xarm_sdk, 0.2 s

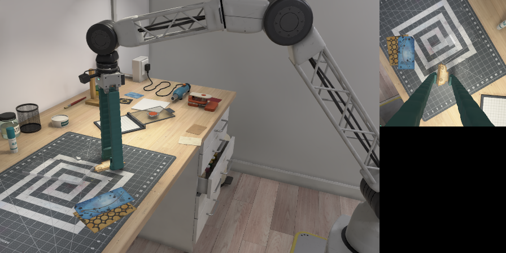R 947 359 807, 0 0 -100, 86 -51 0, 55. Camera 295 1148 1412, 38 -82 -43, -90 -44 5
arm.set_servo_cartesian([947.1, 359.1, 806.8, -179.8, 0.0, 59.3])
arm.set_gripper_position(245)

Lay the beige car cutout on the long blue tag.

arm.set_servo_cartesian([946.9, 359.1, 805.1, -180.0, 0.0, 59.3])
arm.set_gripper_position(200)
